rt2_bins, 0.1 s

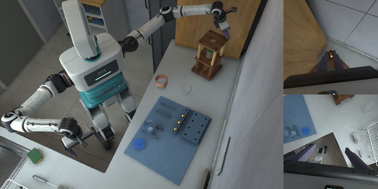R 429 -272 1095, 0 0 -100, 0 -100 0, 128. L 287 834 1101, 16 39 -91, 92 -39 0, 21. Base. Camera 981 -167 2198, -49 23 -84, 55 83 -10

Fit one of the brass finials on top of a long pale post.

0 128 128 128 128 128 128 0 128 128 124 128 128 128 255 128 128 128
